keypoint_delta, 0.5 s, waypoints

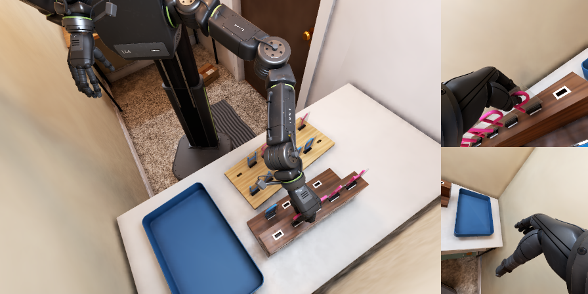R -361 348 458, 0 100 0, -12 0 -99, 81, tips 13 -10 103, 18 89 104, 3 90 105, -11 90 102, -24 88 86. L 144 658 162, 7 99 -15, -54 17 82, 0, tips 12 -32 103, 21 -41 105, 6 -43 105, -9 -36 47, -18 -35 42. Base. Camera 865, -12 84 53, 99 14 0

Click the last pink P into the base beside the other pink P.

R499500500 L498498501497501504502500496t500503500i500495500m499497500r500500500l500500500 B500500500
